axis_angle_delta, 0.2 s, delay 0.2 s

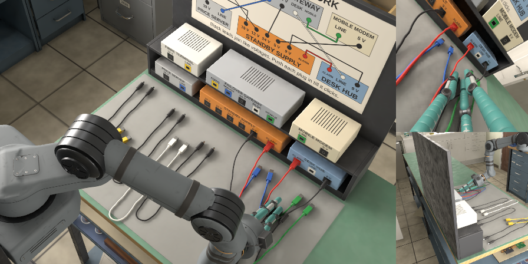R 555 -365 20, 94 0 -34, 34 0 94, 19. Base. Camera -137 -605 1257, 48 36 -80, 64 -77 4

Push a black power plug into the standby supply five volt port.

position: -1.5 0.0 -0.1; rotation: 0.70 -0.03 0.72 0.1
base: 0.0 0.0 0.0
